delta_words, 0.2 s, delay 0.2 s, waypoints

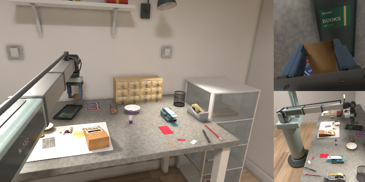R -365 393 1116, 0 100 0, -100 0 4, 56. Camera 510, 1 30 95, 100 -3 0

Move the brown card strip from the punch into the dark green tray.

R left 50 down 59 away 17 cw 1 close 2
